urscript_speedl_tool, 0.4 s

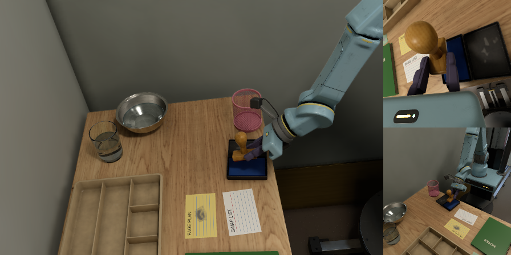R 51 828 739, -81 58 -4, 15 27 95, 29. Camera 1659, -9 70 71, 99 12 0

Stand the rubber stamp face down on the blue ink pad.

speedl(in_tool([-0.049, 0.014, 0.018, -0.26, 0.30, -0.58]), a=5)
rq_move(254)
